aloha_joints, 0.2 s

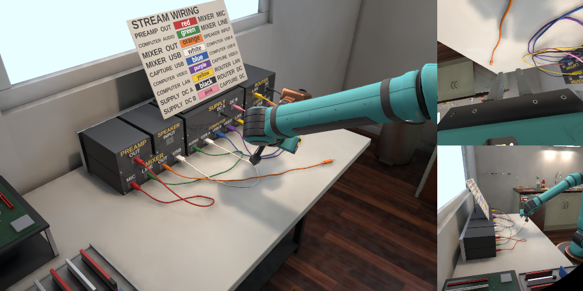R joints -4 1 118 -53 73 115, 626 -132 98, 2 -77 -64, 100 3 0, 25. Camera 201 656 677, 56 -62 -56, -74 -67 0
[-0.069, 0.024, 2.058, -0.926, 1.280, 2.000, 0.23]

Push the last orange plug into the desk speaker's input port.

[0.023, 0.034, 2.061, -0.882, 1.360, 2.081, 0.23]
